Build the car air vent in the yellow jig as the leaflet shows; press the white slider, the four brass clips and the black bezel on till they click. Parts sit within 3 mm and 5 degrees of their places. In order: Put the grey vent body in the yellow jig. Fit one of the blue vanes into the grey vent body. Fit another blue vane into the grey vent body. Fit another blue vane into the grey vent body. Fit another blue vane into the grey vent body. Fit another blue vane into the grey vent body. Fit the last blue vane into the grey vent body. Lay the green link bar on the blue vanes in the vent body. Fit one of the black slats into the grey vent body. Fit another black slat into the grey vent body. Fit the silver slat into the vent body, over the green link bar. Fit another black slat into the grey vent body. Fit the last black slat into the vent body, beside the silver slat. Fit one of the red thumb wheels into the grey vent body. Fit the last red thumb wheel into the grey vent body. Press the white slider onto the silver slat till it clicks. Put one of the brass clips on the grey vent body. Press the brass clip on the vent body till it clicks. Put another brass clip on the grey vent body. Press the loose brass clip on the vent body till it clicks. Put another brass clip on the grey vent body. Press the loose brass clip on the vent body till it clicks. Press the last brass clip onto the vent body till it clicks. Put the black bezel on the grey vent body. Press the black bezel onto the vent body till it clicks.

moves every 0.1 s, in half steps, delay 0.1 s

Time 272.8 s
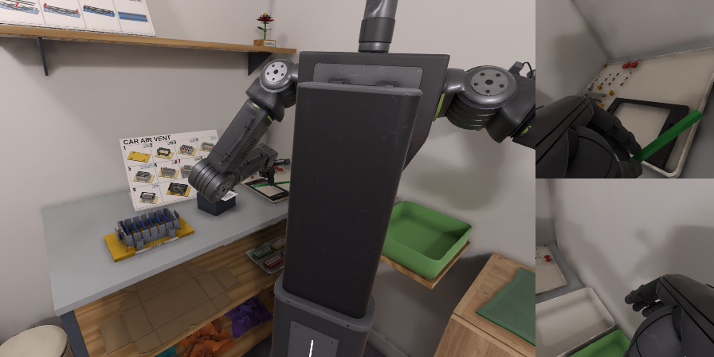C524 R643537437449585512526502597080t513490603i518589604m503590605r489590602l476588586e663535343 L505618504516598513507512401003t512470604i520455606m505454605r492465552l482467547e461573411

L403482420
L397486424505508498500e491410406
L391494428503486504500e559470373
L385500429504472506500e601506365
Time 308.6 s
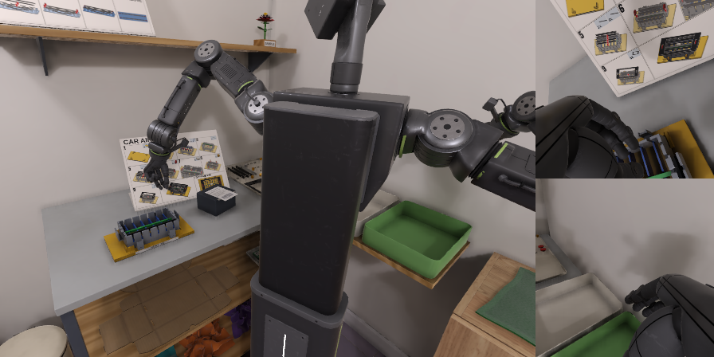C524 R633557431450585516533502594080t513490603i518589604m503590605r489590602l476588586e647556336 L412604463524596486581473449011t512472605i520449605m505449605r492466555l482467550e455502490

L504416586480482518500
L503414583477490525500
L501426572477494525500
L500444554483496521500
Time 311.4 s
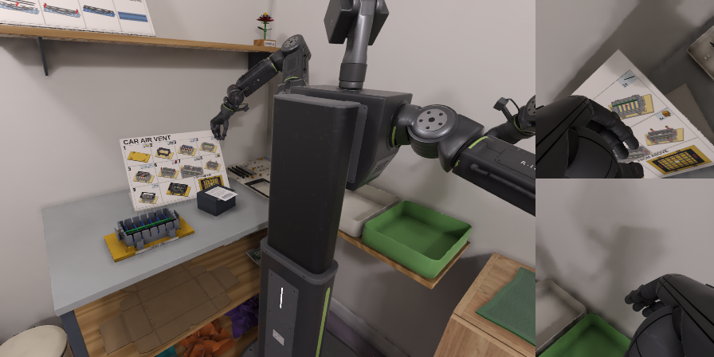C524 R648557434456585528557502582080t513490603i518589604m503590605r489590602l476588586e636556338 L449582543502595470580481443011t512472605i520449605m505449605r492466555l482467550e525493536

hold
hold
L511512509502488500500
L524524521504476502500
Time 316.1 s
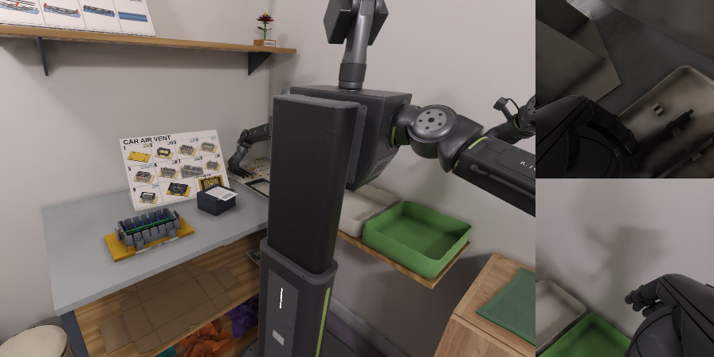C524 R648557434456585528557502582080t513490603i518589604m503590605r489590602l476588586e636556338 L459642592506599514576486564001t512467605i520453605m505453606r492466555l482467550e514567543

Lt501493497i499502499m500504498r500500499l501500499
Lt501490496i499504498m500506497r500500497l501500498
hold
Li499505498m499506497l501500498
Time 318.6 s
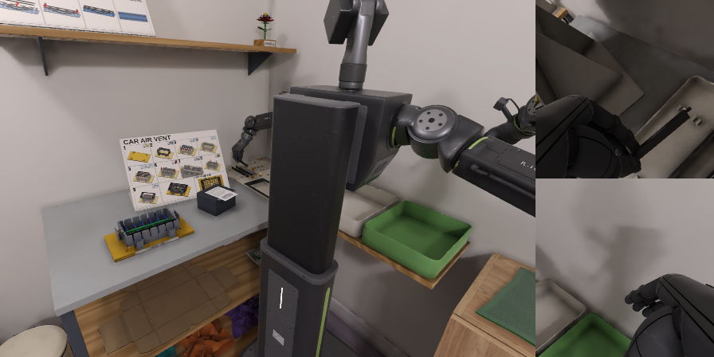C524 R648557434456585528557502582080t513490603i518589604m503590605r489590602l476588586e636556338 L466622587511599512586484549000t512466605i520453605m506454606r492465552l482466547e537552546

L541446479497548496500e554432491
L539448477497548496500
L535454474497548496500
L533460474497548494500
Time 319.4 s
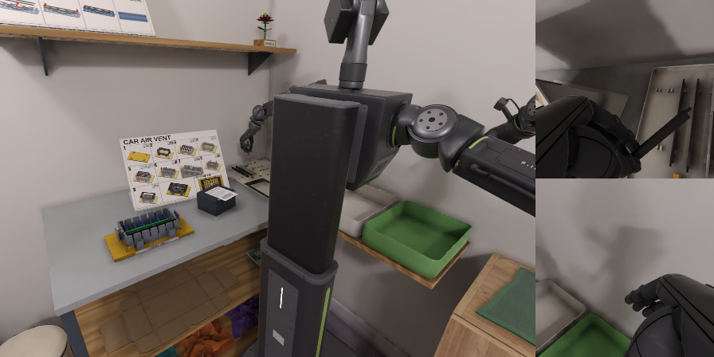C524 R648557433456585528557502582080t513490603i518589604m503590605r489590602l476588586e636556338 L479607579522598500598478496000t512466605i520453605m506454606r492465552l482466547e552529542

L509492461495548489500
L505498458495548489500
L501504456495548489500
L499510456495546489500
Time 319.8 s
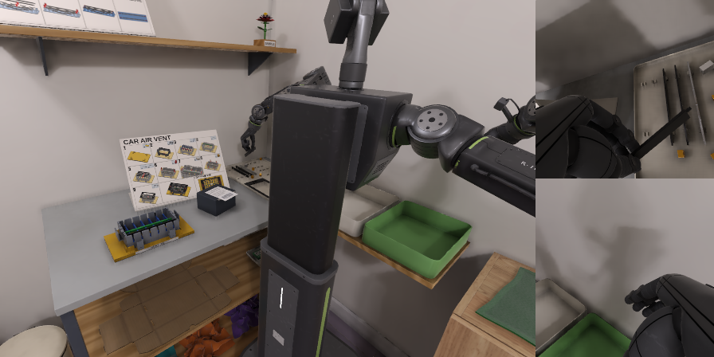C524 R648557433456585528557502582080t513490603i518589604m503590605r489590602l476588586e636556338 L481605572526596491592473470000t512466605i520453605m506454606r492465552l482466547e549518541

L498512455495546489500
L496512455495546489500
L495512457497544490500
L497510463497538492500
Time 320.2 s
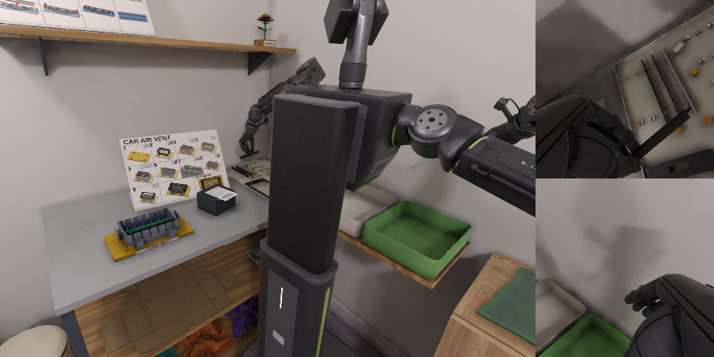C524 R648557433456585528557502582080t513490603i518589604m503590605r489590602l476588586e636556338 L481607564528594480577466445000t512466605i520453605m506454606r492465552l482466547e540511542

L497506475
L498502488498512498500
hold
hold
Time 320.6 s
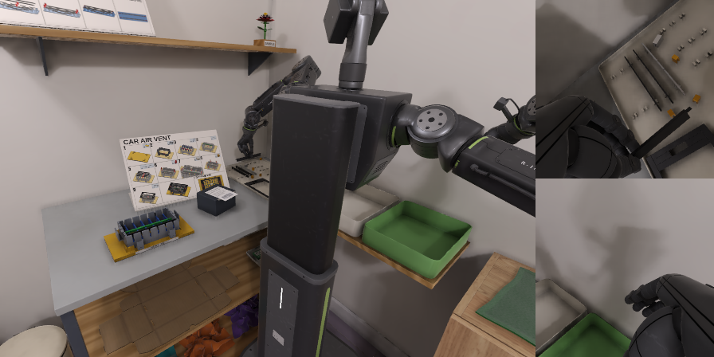C524 R648557433456585528557502582080t513490603i518589604m503590605r489590602l476588586e636556338 L481608560527593475567463436000t512466605i520453605m506454606r492465552l482466547e538510543

hold
hold
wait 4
B498498503
B491493514
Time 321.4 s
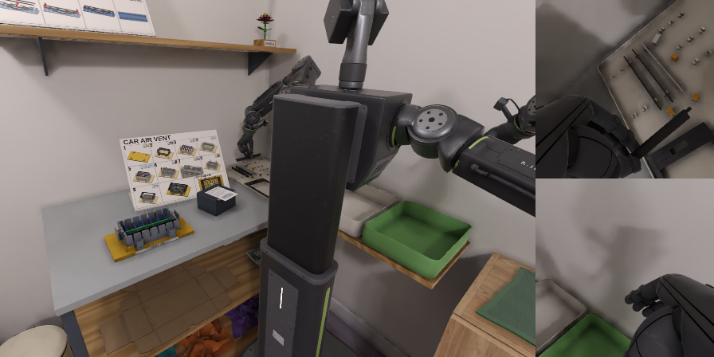C524 R648557434456585528556502583080t513490603i518589604m503590605r489590602l476588586e636556338 L481608559527593475567463436000t512466605i520453605m506454606r492465552l482466547e537510542

B481485529
L495496491 B472477543
B465471554
B459466563
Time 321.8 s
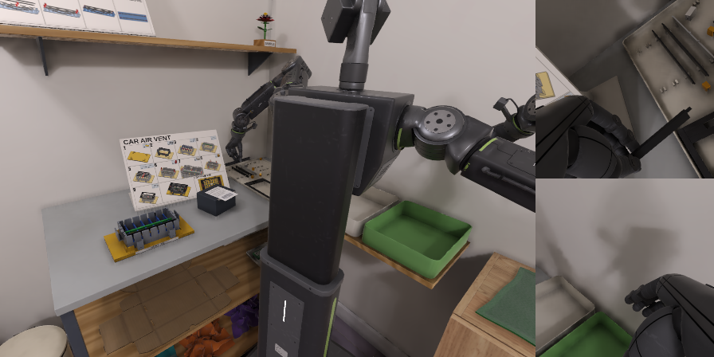C524 R645557433454585524548502588080t513490603i518589604m503590605r489590602l476588586e641556336 L466608541530593477573463443000t512466605i520453605m506454606r492465552l482466547e527510533

B455462569
B454461571
B455462570
B458464566
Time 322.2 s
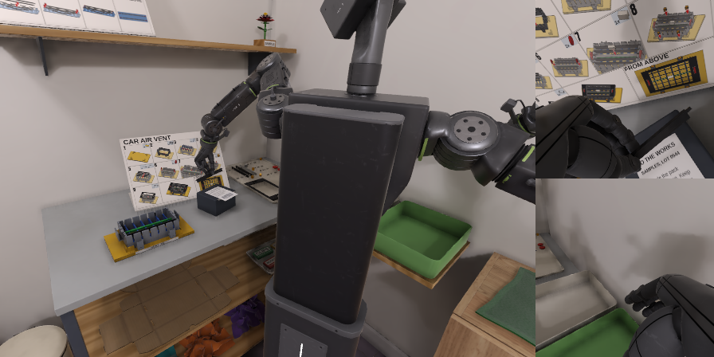C524 R640557427449585513529502596080t513490603i518589604m503590605r489590602l476588586e656556333 L442608496534593484584463460000t512466605i520453605m506454606r492465552l482466547e504510502

B463468558
B469474548
B477482535
B487490521
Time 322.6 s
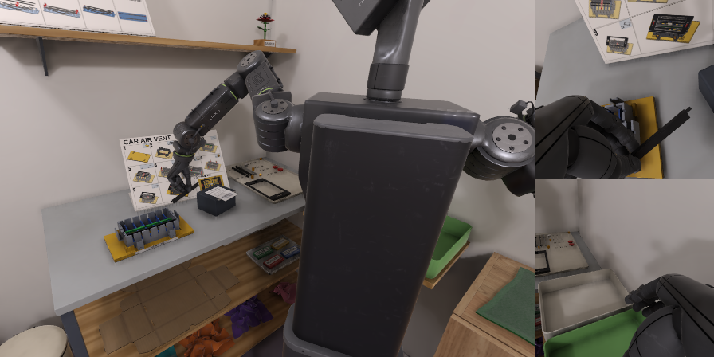C524 R637557423448585505512502599080t513490603i518589604m503590605r489590602l476588586e670556333 L431607458536593491589463474000t512466605i520453605m506454606r492465552l482466547e490510472

hold
hold
hold
hold
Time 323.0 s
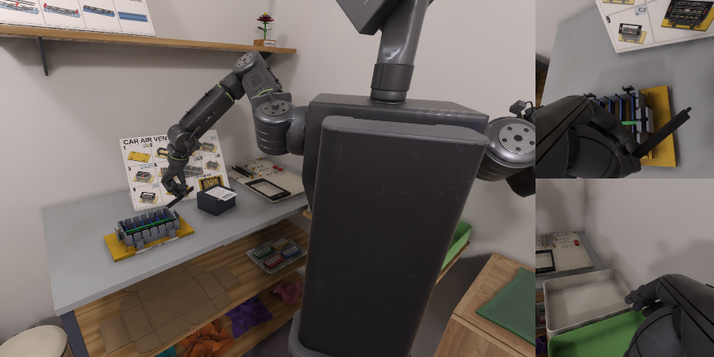C524 R637557424448585504510502599080t513490603i518589604m503590605r489590602l476588586e672556334 L430608454536593491590463476000t512466605i520453605m506454606r492465552l482466547e487510466

hold
L488502486509510501500
L474510481515520503500
L462518475523530506500
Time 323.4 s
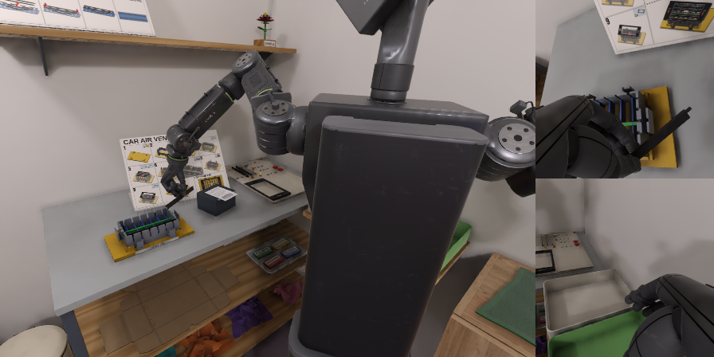C524 R637557423448585504510502599080t513490603i518589604m503590605r489590602l476588586e672556334 L429608453535593492589464473000t512466605i520453605m506454606r492465552l482466547e486510466

L454520472525534506500
L453522469526536509500
L455522470525536510500
L459524471518536516500
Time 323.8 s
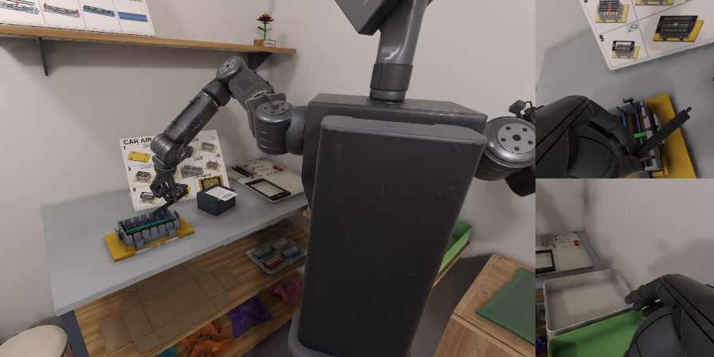C524 R637557423448585504510502599080t513490603i518589604m503590605r489590602l476588586e672556334 L421612449531595498583472451000t512466605i520453605m506454606r492465552l482466547e475515464

L464526474512536521500
L469530478507536527500
L471532479505536528500
L471534479504532525500
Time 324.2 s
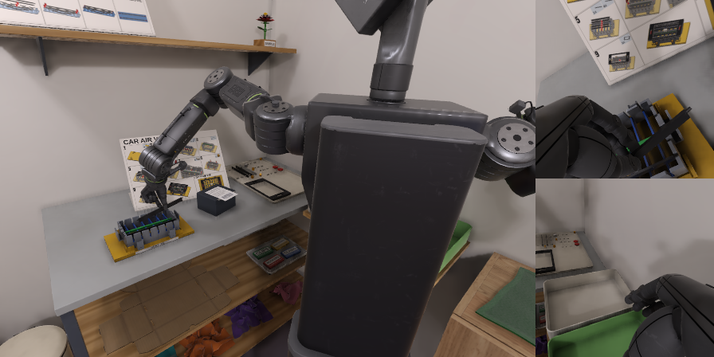C524 R637557423448585504510502599080t513490603i518589604m503590605r489590602l476588586e672556334 L415617445519598500573486433000t512466605i520453605m506454606r492465552l482466547e466522461

L471534479502528521500
L469534478502518514500
L472532480
L481522486
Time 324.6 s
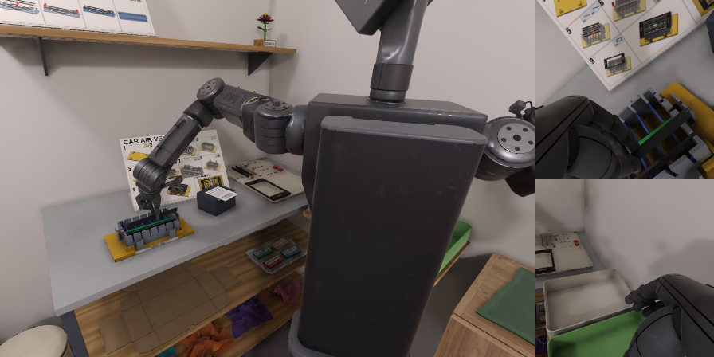C524 R637557423448585504510502599080t513490603i518589604m503590605r489590602l476588586e672556334 L409624442508600499562494422000t512466605i520453605m506454606r492465552l482466547e460531458

hold
hold
L500500497
hold
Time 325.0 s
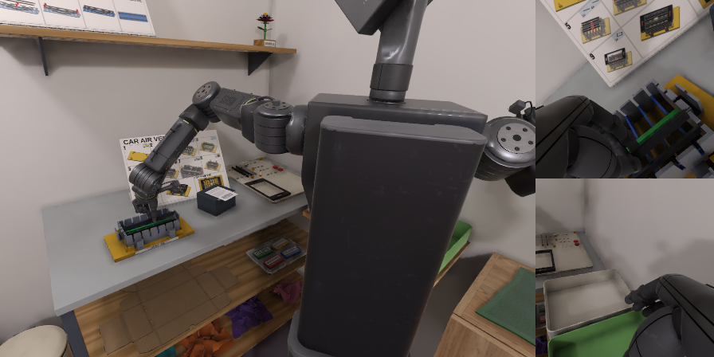C524 R637557423448585504510502599080t513490603i518589604m503590605r489590602l476588586e672556334 L408625441508600499562495422000t512466605i520453605m506454606r492465552l482466547e458532457

hold
L500504500499500502500
L499508502499502502500e497500498
L496512505t501496499i500501500r500500501l501500501
L496512505
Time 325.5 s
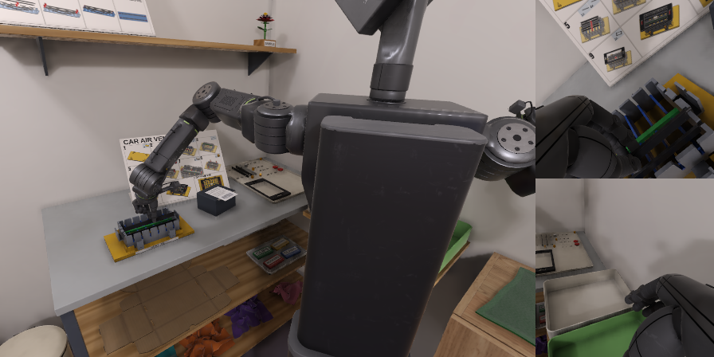C524 R637557423448585504510502599080t513490603i518589604m503590605r489590602l476588586e672556334 L408626441507600499562495422000t512466605i520453605m506454606r492465552l482466547e458532457

L495516506
L493518507
L493520507
L493516507
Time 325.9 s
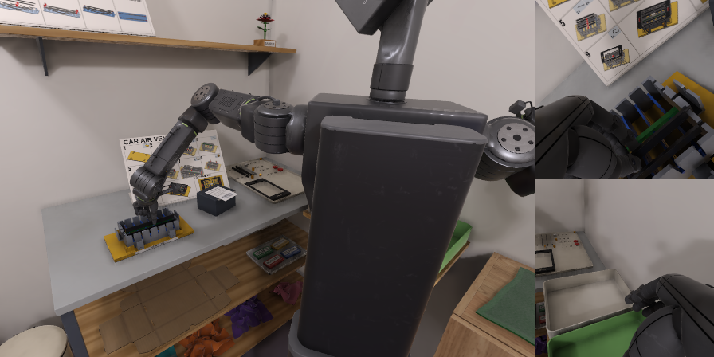C524 R637557423448585504510502599080t513490603i518589604m503590605r489590602l476588586e672556334 L407629442507600498562495422000t513466605i520453606m506454606r492465553l483466548e457534456

L495512504
L496508502
hold
hold
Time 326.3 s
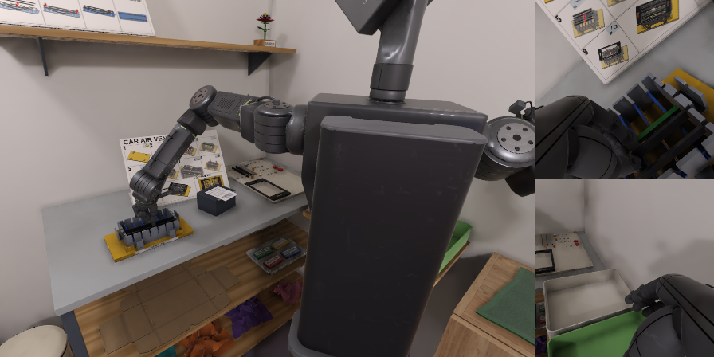C524 R637557423448585504510502599080t513490603i518589604m503590605r489590602l476588586e672556334 L406631444507600498562495422000t513466605i520453606m506454606r492465553l483466548e456535456

hold
hold
L500486500
L502474497
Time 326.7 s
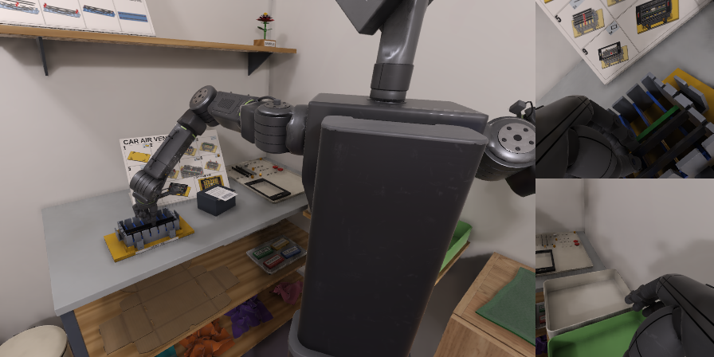C524 R637557423448585504510502599080t513490603i518589604m503590605r489590602l476588586e672556334 L406631444507600499562495422000t513466605i520453606m506454605r492465553l483466548e456535456

L508468489501502498500
L511474481504502495500
L511484481505502496500
hold
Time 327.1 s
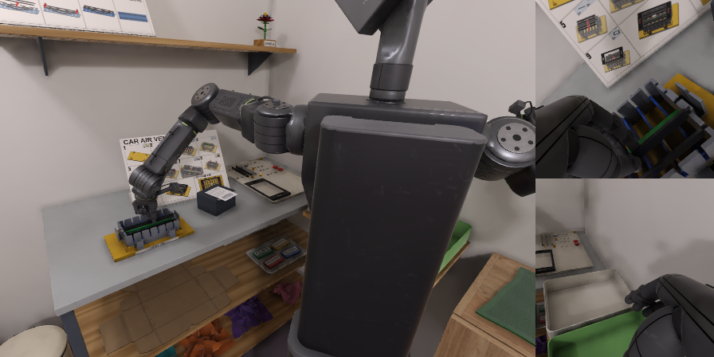C524 R637557423448585504510502599080t513490603i518589604m503590605r489590602l476588586e672556334 L407627443508600499561495421000t513466605i520453606m506454606r492465553l483466548e457533457

hold
hold
hold
L500500500500502500500
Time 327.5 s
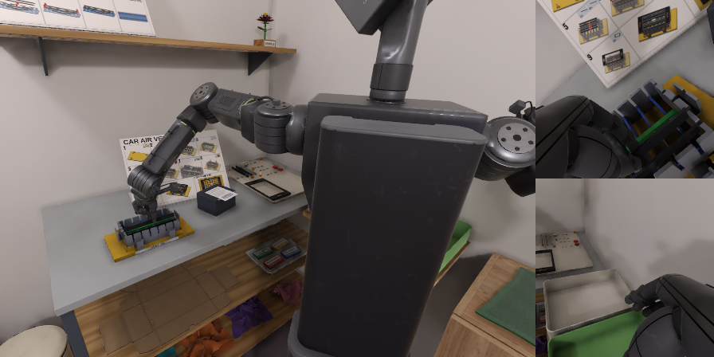C524 R637557423448585504510502599080t513490603i518589604m503590605r489590602l476588586e672556334 L408626441509600501561495421000t513466605i520453606m506454606r492465553l483466548e457533456

L500502500499502502500
L499506502
L498508503
L494514505
L493518507
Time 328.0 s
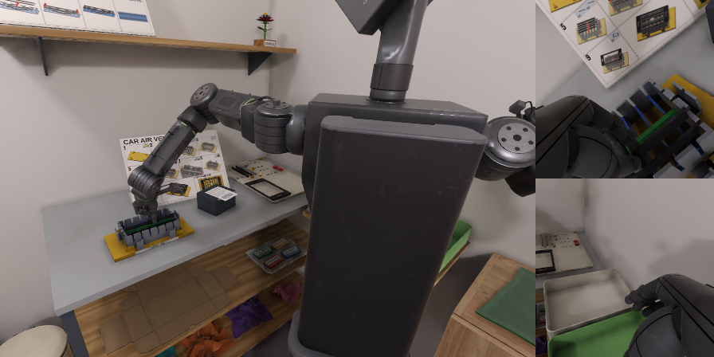C524 R637557423448585504510502599080t513490603i518589604m503590605r489590602l476588586e672556334 L407627442508600500560495420000t513466605i520453606m506454606r492465553l483466548e457533456

L493520507
L494518505
L495512504
L496508502e495502496
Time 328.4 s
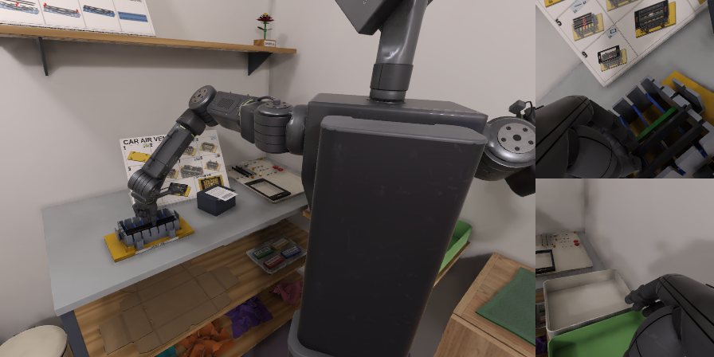C524 R637557423448585504510502599080t513490603i518589604m503590605r489590602l476588586e672556334 L406630443508600500560495420000t513466605i520453606m506454606r492465553l483466548e456535455

L499504502e495498496
Le497498498
hold
hold
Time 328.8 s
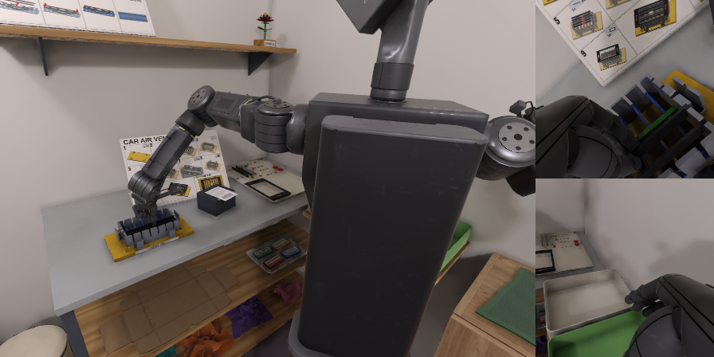C524 R637557423448585504510502599080t513490603i518589604m503590605r489590602l476588586e672555334 L406632444508600500560495420000t513466605i520453606m506454606r492465553l483466548e455535455

hold
hold
hold
Lt499498499m500501499
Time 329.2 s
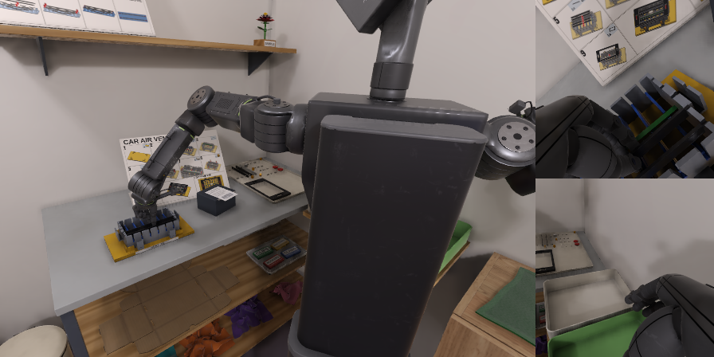C524 R637557423448585504510502599080t513490603i518589604m503590605r489590602l476588586e672555334 L406632444508600500560495420000t513466605i520453606m506454606r492465553l483466548e455535455

Lt500499500i500501500m500501500
Lt500501500i500499500m500499500
Lt500501500i500498500
Lt500502500i500497500m500498500
